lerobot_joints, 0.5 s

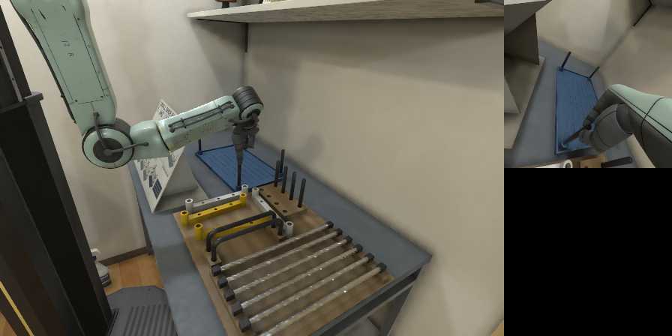R joints -15 0 109 37 -91 -61, 440 230 142, 1 5 -100, 13 99 5, 0, tips 20 41 148, 22 68 150, 8 54 76, -14 52 68. Torso joints 741. Base. Camera 365 -568 524, 13 88 -46, 99 -12 5
{"j1.pos": -14.6, "j2.pos": 0.1, "j3.pos": 108.9, "j4.pos": 36.6, "j5.pos": -91.1, "j6.pos": -61.2, "grip.pos": 0, "thumb_x.pos": 19.6, "thumb_y.pos": 41.4, "thumb_z.pos": 148.4, "index_x.pos": 21.7, "index_y.pos": 67.5, "index_z.pos": 150.4, "middle_x.pos": 8.3, "middle_y.pos": 53.9, "middle_z.pos": 76.1, "ring_x.pos": -13.9, "ring_y.pos": 51.6, "ring_z.pos": 67.5, "t1.pos": 741.3, "forward.pos": 0.0, "left.pos": 0.0, "turn_left.pos": 0.0}

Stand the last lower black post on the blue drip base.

{"j1.pos": -14.6, "j2.pos": -0.3, "j3.pos": 107.2, "j4.pos": 36.6, "j5.pos": -89.4, "j6.pos": -62.5, "grip.pos": 0, "thumb_x.pos": 20.5, "thumb_y.pos": 54.3, "thumb_z.pos": 144.8, "index_x.pos": 23.6, "index_y.pos": 54.0, "index_z.pos": 145.6, "middle_x.pos": 8.2, "middle_y.pos": 53.0, "middle_z.pos": 76.6, "ring_x.pos": -13.9, "ring_y.pos": 50.7, "ring_z.pos": 68.0, "t1.pos": 741.3, "forward.pos": 0.1, "left.pos": 0.0, "turn_left.pos": 0.0}
